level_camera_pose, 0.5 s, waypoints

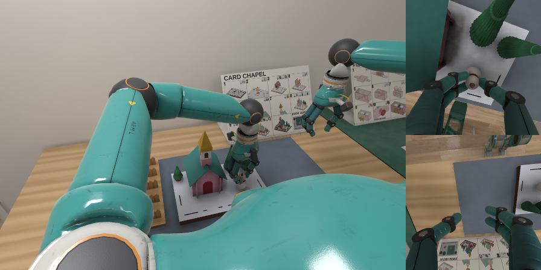R 362 407 598, 0 100 0, -98 0 -20, 42, tips 0 -30 145, 12 29 147, -12 29 147. L 114 531 517, 0 100 -1, 88 1 48, 15, tips 0 17 145, 12 -15 146, -12 -16 147. Base. Camera 1429, -1 58 82, 100 3 0
R590602399500600500402500480042t500500500i500500500m500500500 L529633379500600499588501548015t500500500i500500500m500500500 B500500500

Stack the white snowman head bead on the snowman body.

L529633379500600499588501548019t500503500i500497500m500497500
